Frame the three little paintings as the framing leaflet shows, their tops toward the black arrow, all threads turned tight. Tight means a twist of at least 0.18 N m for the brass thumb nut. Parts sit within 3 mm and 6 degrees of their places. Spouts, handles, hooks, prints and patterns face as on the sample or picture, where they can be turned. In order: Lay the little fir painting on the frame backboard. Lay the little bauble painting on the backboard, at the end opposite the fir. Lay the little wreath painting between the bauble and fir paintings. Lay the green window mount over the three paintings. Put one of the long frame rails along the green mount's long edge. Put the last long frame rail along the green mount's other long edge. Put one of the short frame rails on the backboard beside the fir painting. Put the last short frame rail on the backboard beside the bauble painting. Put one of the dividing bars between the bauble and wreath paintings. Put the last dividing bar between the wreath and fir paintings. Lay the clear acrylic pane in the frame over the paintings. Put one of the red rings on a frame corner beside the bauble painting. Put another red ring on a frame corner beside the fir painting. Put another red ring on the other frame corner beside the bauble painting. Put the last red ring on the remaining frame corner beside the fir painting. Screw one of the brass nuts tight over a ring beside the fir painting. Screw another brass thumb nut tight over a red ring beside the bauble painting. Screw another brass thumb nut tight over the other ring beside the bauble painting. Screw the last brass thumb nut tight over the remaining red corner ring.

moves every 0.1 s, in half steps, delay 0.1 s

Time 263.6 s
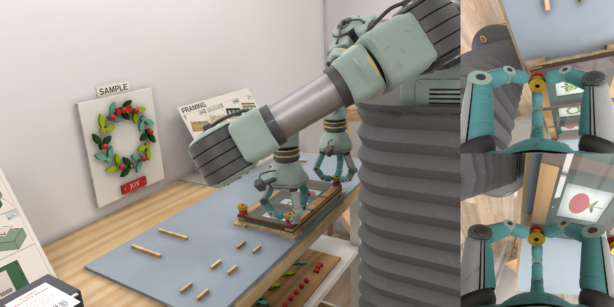C516 R568610528500600500437500577025t500479631i518509632m483509631e595510578 L526610472500600499403500524029t500522633i519489632m481489633e494548410

R503496499500358500500m498500501e500500500 L503498499500358500500e500502500
R503496499500358500500e500500500 L502498501500358500500e500502500
R503496499500358500500i501500500e493490495 L500498500499358502500
R503496499502360501500t500504501i497499501m503500501 L502498501499360502500t500496500i496502500m504502500
R503498499502378501500i496499501m504499501 L503498499499378502500t500495500
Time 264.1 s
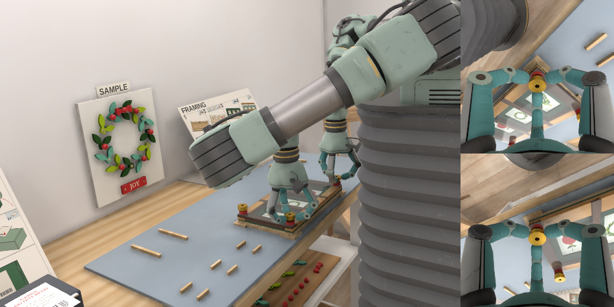C516 R568610527499600499401499490026t500479631i519509632m482509632e595510578 L526610472500600499426500432029t500522633i519489632m481489633e494548410

R503498499502404501500t500504501 L503498499500404500500t500495500i496502500m504502500
R503498499501440498500t500500499i499499499m501500499 L501498498500440500500t500500499i499500499m501501499
Rt500502498i496496497m505498497 Lt500498498i495502497m504503497
R502498501500490500500t500505496i493494494m508496494 Lt500497497i494503496m506504496
Rt500506497i492494494m509495494 Lm505504496
